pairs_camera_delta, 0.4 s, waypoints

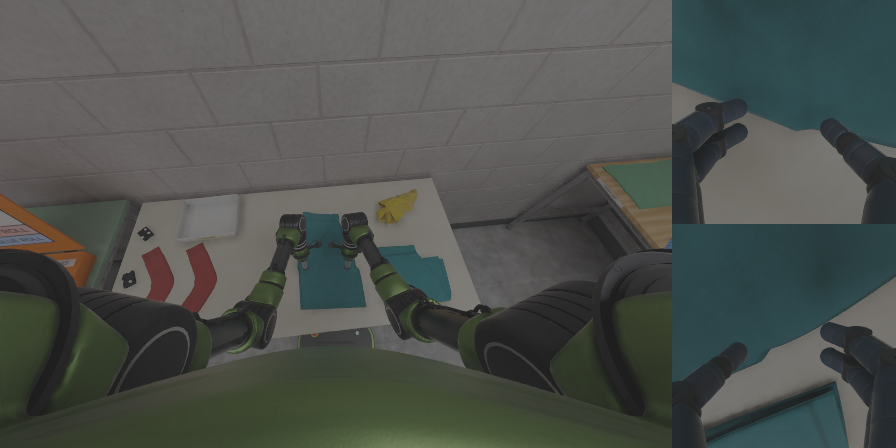R 52 138 980, -2 34 94, 13 -93 34, 59, tips 0 -39 146, 12 38 147, -12 38 147. L -138 141 980, -1 33 94, 22 92 -32, 60, tips 0 39 146, 12 -38 146, -12 -38 147. Base. Head 0 62. Camera 1824, 0 -47 -88

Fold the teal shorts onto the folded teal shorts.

R: position x=-1 y=+32 z=+65 rotation rx=-7.7 ry=-2.7 rz=-8.7 grip=+1 thumb thumb_x=+0 thumb_y=+0 thumb_z=+0 index index_x=+0 index_y=+0 index_z=+0 middle middle_x=+0 middle_y=+0 middle_z=+0 | L: position x=-2 y=+33 z=+61 rotation rx=-8.5 ry=+5.0 rz=+10.3 grip=+1 thumb thumb_x=+0 thumb_y=+0 thumb_z=+0 index index_x=+0 index_y=+0 index_z=+0 middle middle_x=+0 middle_y=+0 middle_z=+0 | base forward=+0 left=+0 turn_left=+0.0
